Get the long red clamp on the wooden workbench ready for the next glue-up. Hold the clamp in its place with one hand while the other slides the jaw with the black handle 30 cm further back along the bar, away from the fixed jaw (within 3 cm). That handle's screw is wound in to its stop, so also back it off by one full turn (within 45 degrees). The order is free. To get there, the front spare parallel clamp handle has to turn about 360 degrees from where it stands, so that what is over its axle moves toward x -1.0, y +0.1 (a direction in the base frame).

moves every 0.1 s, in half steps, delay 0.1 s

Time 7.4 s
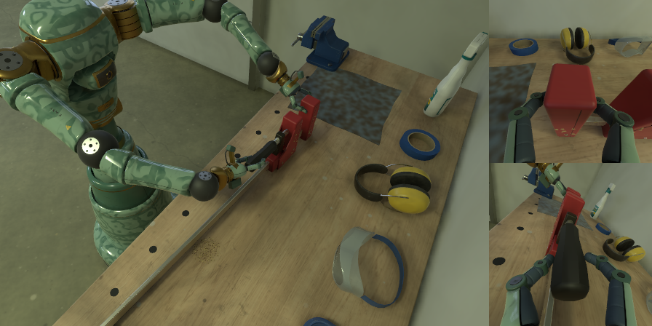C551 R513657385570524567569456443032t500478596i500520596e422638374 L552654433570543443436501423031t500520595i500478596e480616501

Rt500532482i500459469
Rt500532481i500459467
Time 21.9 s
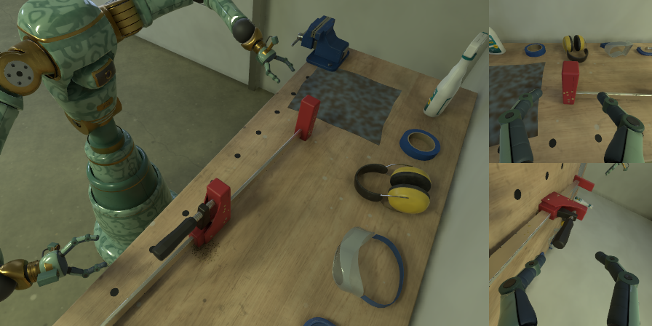C551 R434652319591510540490411544054t500467596i500532597e356648352 L534637449570542443436502423059t500535596i500464596e467612525

hold
hold
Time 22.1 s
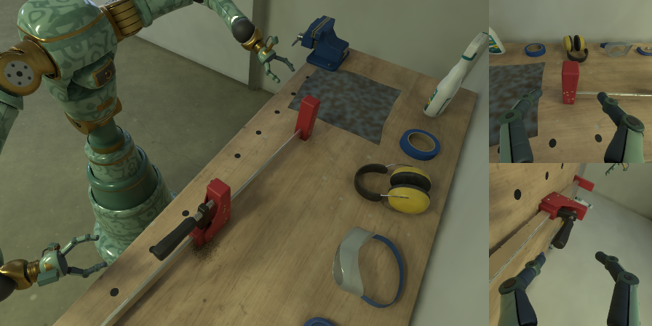C551 R434652319591510540490411544054t500467596i500532597e356648352 L534637449570542443436502423059t500535596i500464596e467612525

done
